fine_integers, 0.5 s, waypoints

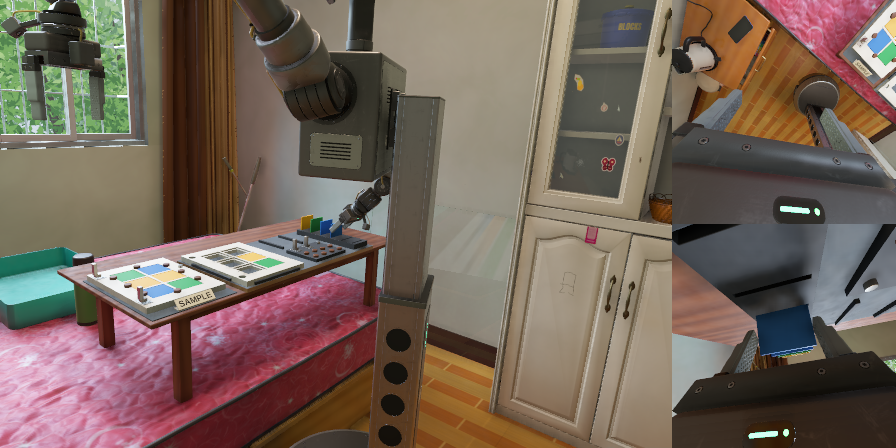R 269 -688 856, 66 -26 -71, 37 93 0, 77. L 420 506 1311, 0 0 -100, 0 -100 0, 110. Base. Camera -243 1154 1337, 27 -93 -24, -96 -29 5
26858,-68784,85556,4486,23215,-1826,7683,42026,50633,131110,31414,4,-2,11000,0,0,0

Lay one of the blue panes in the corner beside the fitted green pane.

27515,-68373,92133,4077,23350,-2014,7283,42034,50624,131115,31417,5,3,11000,-4,-1,-3
